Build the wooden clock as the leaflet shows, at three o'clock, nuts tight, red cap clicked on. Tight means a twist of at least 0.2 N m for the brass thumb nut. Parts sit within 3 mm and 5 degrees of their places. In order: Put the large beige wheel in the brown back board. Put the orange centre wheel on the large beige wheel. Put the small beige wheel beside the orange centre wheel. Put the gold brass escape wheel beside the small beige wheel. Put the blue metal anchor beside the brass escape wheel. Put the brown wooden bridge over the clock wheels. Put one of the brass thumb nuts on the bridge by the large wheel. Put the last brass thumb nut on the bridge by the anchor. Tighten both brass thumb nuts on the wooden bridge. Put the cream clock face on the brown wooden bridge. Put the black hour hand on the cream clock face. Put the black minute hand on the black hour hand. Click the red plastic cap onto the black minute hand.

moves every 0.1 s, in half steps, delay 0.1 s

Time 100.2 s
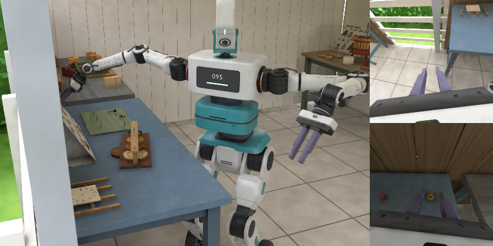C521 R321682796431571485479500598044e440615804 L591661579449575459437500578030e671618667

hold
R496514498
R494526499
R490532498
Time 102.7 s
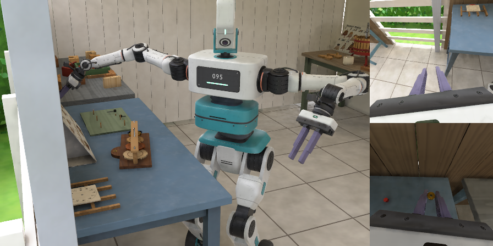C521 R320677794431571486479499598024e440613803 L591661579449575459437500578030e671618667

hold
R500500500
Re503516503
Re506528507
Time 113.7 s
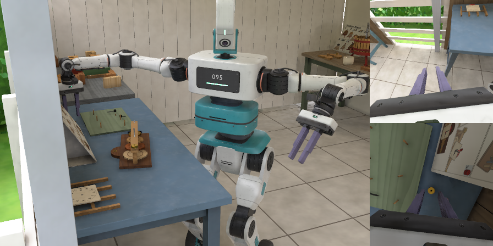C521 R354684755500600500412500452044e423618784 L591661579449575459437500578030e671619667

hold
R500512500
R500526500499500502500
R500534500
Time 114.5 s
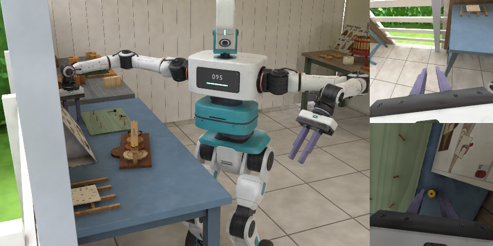C521 R354693755500600500413500451044e423618784 L591661579449575459437500578030e671619667

hold
hold
R500500500500500500460
R500500500500500500460
R500500500500500500460
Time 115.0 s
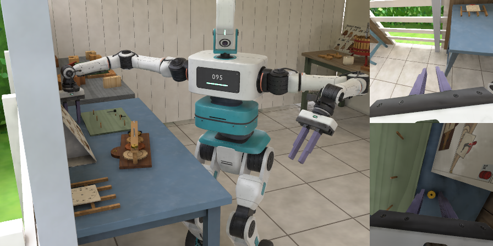C521 R354693755500600500413500451041e423618784 L591661579449575459437500578030e671619667

R500500500500500500460
hold
hold
R500496500
R500484500
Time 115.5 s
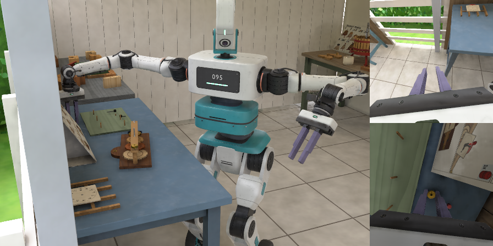C521 R354693755500600500413500451025e423618784 L591661579449575459437500578030e671619667

R502466501
R508444497
R520428489500498500500e507496514
R541426476500494500500e516496524
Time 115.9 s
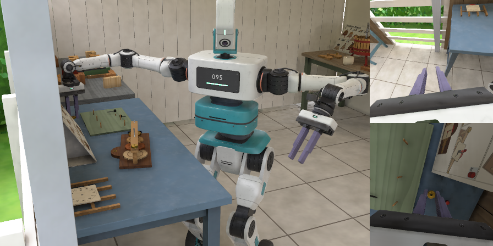C521 R356682754499600500413499451025e425617786 L591661579449575459437500578030e671619667

R560436467500492500500
R574454460501492498500
R583470453499492497500
R589482451499490497500
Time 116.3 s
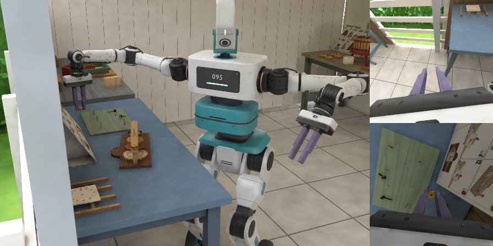C521 R371671746498600500416499446025e430614793 L591661579449575459437500578030e671619667

R590490452500490496500
R591494450500490496500
R590494447499488497500e509502510
R589494449499488497500e503504503
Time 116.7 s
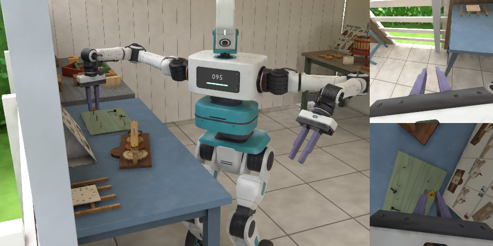C521 R390669735499600500421499439025e433613797 L591661579449575459437500578030e671619667

R592496448499490497500e497504497
R592496448499490497500
R591496450499490497500
R589496449499490497500
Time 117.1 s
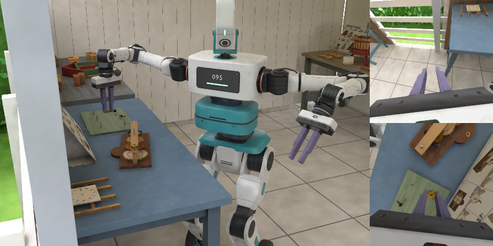C521 R407668726498600500425499434025e433614796 L591661579449575459437500578030e671619667

R587498450502490496500
R583498453502490496500
R577500457499490497500
R569502462499492497500
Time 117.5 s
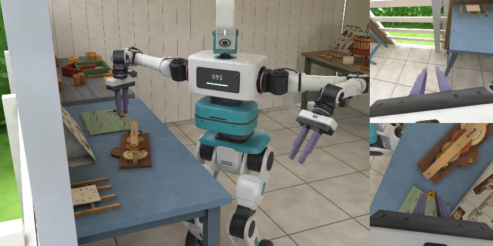C521 R428667715499600500431500428025e426617788 L591661579449575459437500578030e671619667

R557506468501494498500
R543510477501494498500
R529512484
R514508493
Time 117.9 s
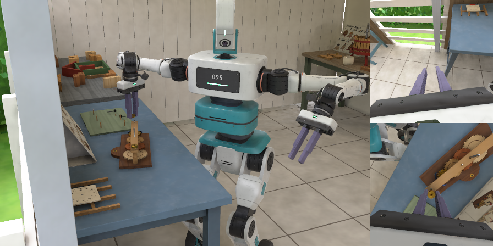C521 R437669709500600501434500425025e421619780 L591661579449575459437500578030e671619667

R503504497
R500500500498500499500
R500500500
hold
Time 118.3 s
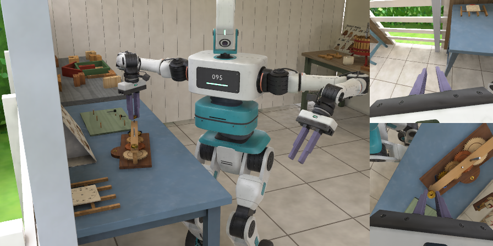C521 R438669709500600500434500425025e421619780 L591661579449575459437500578030e671619667

hold
R501504498
R501508498499500502500
R503510499
R500510500
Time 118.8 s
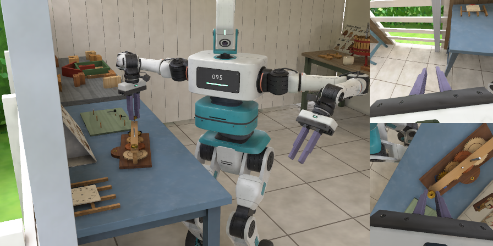C521 R438671709499600500434499425025e421619780 L591661579449575459437500578030e671619667

R500510500
R500512500
R500512500
hold
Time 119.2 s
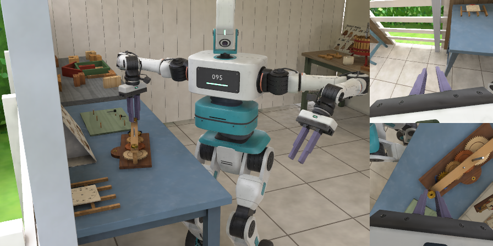C521 R438673709499600500434499425025e422619781 L591661579449575459437500578030e671619667

hold
R500500500
hold
hold
hold
R500500500500500500518
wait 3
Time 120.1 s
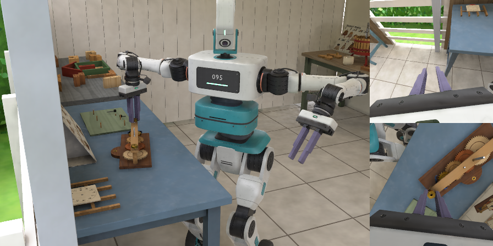C521 R438673709499600500434499425025e422619781 L591661579449575459437500578030e671619667

hold
hold
hold
R500490500
R501474498
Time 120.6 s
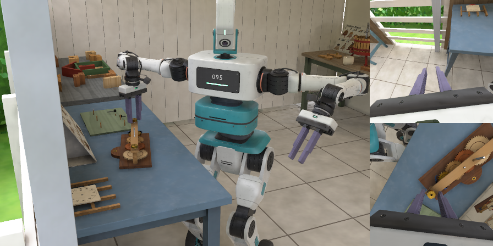C521 R438673709499600500434499425043e422619781 L591661579449575459437500578030e671619667

R498458484497506497500
R495446465491516492500
R493446449488522488500
R494456443486526487500
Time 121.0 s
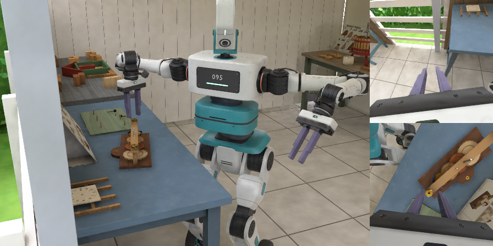C521 R437663704503600495428499431043e419621775 L591661579449575459437500578030e671619667

R494468443484526487500
R493474449486522487500
R493482460489518491500
R496488470492514494500
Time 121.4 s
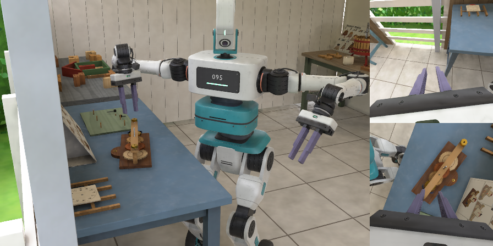C521 R436656692511598484417500445043e417622770 L591661579449575459437500578030e671619667

R497492481494508498500
hold
hold
hold
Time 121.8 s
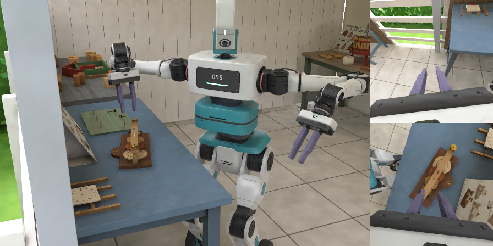C521 R436655689512597480414500449043e416622769 L591661579449575459437500578030e671619667

B500500496
B500500486
B500500473
R499500502 L498500499 B500500460
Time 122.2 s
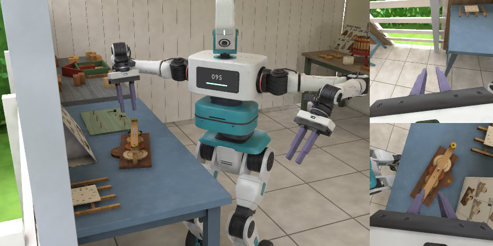C521 R434655694511597480412500453043e418622775 L585661577447575461441500581030e668619662

B500500448
R499500502 L497500501 B500500439
L497500501 B500500432
B500500427
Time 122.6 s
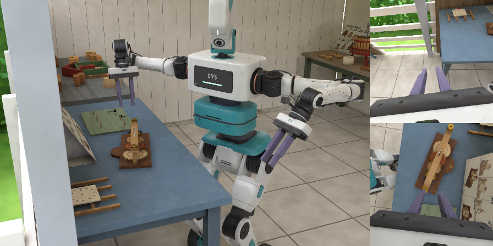C521 R430655712508597478406500466043e425622791 L562661574442575469454500589030e659619647

B500500425
B500500426
B500500430
B500500436
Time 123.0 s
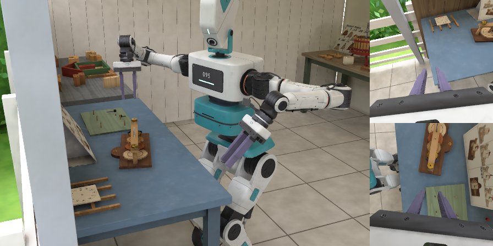C521 R430655742502597477400500491043e448622823 L523661575436575485477500597030e633619620

B500500444
B500500454
B500500466
L503500499 B500500479
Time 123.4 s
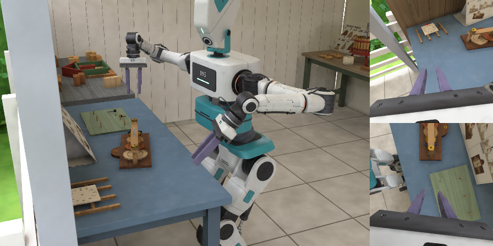C521 R434655759499597477400500505043e463622836 L501661581434575494491500600030e616619609

R501500498
L503500499
hold
hold
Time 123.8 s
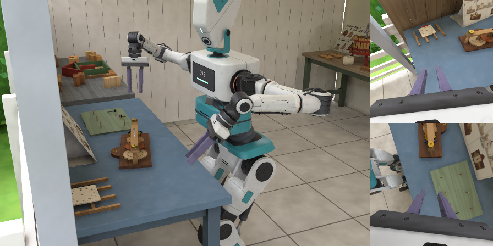C521 R434655760498597477400500507043e464622837 L500661581434575495493500600030e615619608

R499500497 L497500503500500500512
R502504479502492501500 L485500515501500494500
R504508460506484502500 L470502530501500487500
R503510438508478501500 L452504547502500481500
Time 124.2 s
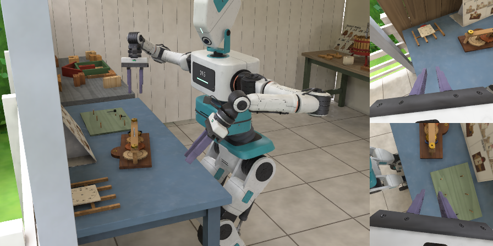C521 R435655757499598478400499503043e462623836 L498661584437577495493500600030e614619607

R505512422510472502500 L440506559501500477500
R507514414512468503500e428498410 L433506565502500475500
R506514411512468503500e439476415 L432504567502500475500
R506514411509468504500e454464415 L433502569502500475500e361508460
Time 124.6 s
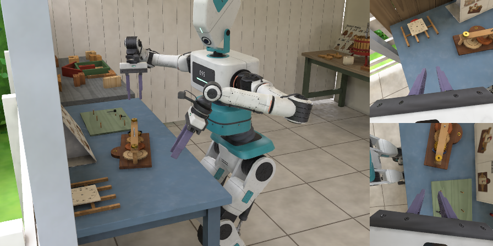C521 R436658738501599487402499478043e444623814 L483662598453588497493500600042e587622593

R507516412509468504500e460462415 L433502569500500474500e354498474
R507516414509468504500e467460414 L431502568500500474500e353492491
R504518419510470502500e474468413 L433504569502500475500e354490505
R502516429508474501500e482482420 L433502569502500475500e361484519
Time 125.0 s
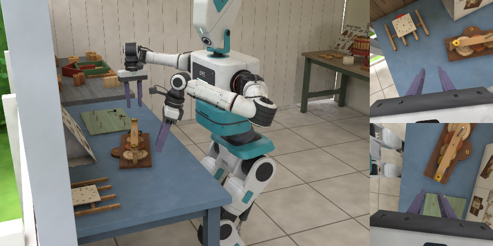C521 R437662719501600497410499455043e436615794 L468663613472596498492500600042e555621591

R504518441506478502500 L433500569502502475500
R503520458503484503500 L437502566501502477500
R501520472502490501500 L441506562501500478500
R501512487500494500500 L448508554502500481500
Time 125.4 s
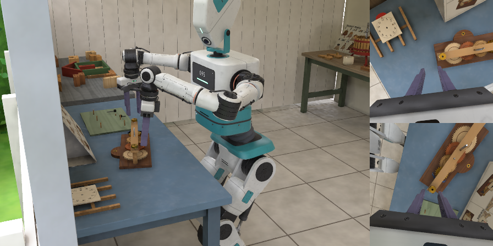C521 R438666710500600501417501445043e434615782 L454663628490600499493500600042e527617600

R502504496 L456508546500500485500
L469512532499500491500
L481514520501500494500
L490510509
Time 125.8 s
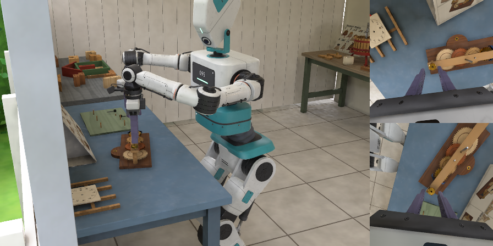C521 R438666709500600500418500443043e434615782 L447666635500600500493500600042e515616609

L497504503
R500500500
L500500500
R500502500 L500502500
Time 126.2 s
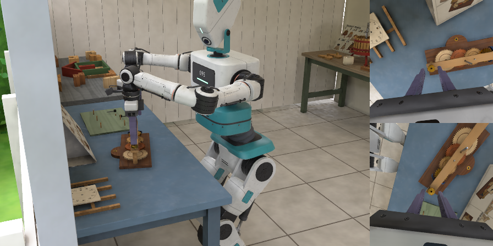C521 R438666709500600500418500443043e434615782 L447666635500600500493500600042e515616609

R500516500 L500514500
R500528500 L500528500
R500530500 L500530500
R503524499 L500524500500502500500
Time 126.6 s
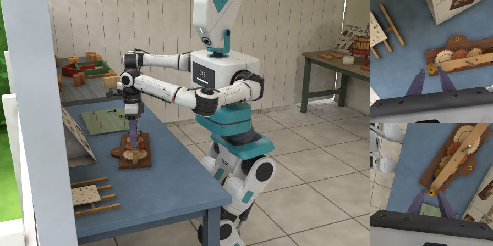C521 R438671709500600500418500443043e434618782 L447671636500600500493500600042e515619609

R503514499 L500514500
hold
hold
hold
R500500500498500499460 L500500500500500500460
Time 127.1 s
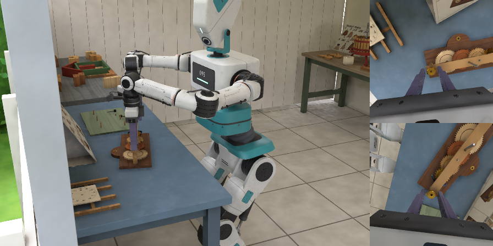C521 R438673709500600500418500443043e434619782 L447673636500600500494500600042e515620608

R500500500498500499460 L500500500500500500460
R500500500500500500460 L500500500500500500460
L500500500500500500466
R500500500500500500469
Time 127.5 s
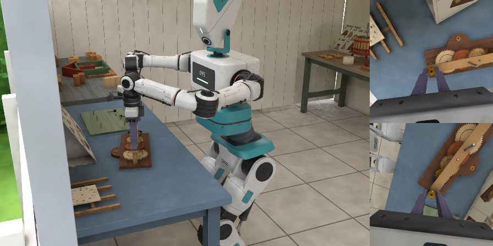C521 R438673709500600500418500443025e434619783 L447673636500600500494500600025e515620608

hold
R500500500500524500500 L500500500500522500500
R500500500500564500500 L500500500500562500500
R500500500500592500500 L500500500500592500500
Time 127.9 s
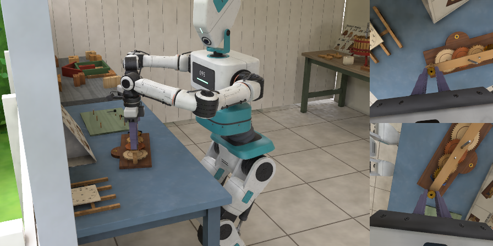C521 R438673709500600500407500463025e434619783 L447673636500600500515500599025e515620608

R500500500500600500500 L500500500500602500500
R500500500500600500500 L500500500500602500500
R500500500500600500500 L500500500500602500500
R500500500500600500500e501488498 L500500500500602500500
